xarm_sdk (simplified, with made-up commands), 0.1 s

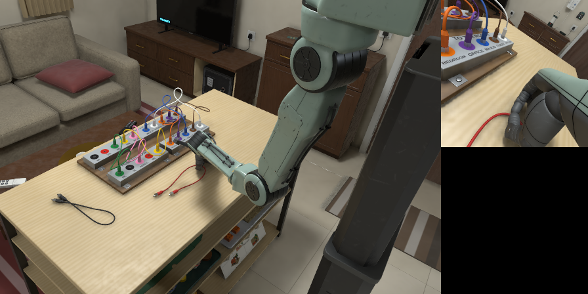R 548 -262 3, 14 -3 -99, 15 -99 5, 0, tips 23 45 129, 25 62 131, 8 54 78, -14 50 70. Base. Camera -118 680 931, 43 -69 -58, -81 -58 9
arm.set_servo_cartesian([548.4, -262.4, 3.2, 177.1, -7.9, 8.9])
arm.set_gripper_position(0)
arm.move_thumb(23.3, 45.0, 129.1)
arm.move_index(25.2, 61.7, 131.0)
arm.move_middle(8.5, 53.6, 77.9)
arm.move_ring(-13.5, 50.3, 70.2)
base.move(0.0, 0.0, 0.0)

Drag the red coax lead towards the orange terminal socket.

arm.set_servo_cartesian([546.4, -261.5, 11.1, 177.1, -7.9, 8.9])
arm.set_gripper_position(13)
arm.move_thumb(22.3, 39.0, 129.1)
arm.move_index(24.2, 73.7, 131.0)
arm.move_middle(7.5, 52.5, 86.9)
arm.move_ring(-13.5, 48.3, 78.2)
base.move(-0.1, 0.0, 0.0)
